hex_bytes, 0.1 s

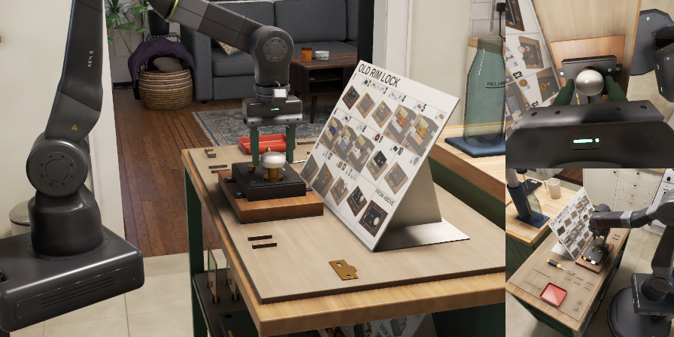R 31 424 1345, 0 100 -1, -97 0 -22, 60. Base. Camera 542, -1 31 95, 100 2 0

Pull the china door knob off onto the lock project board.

80E8027FC7F97FD7FF853800800800
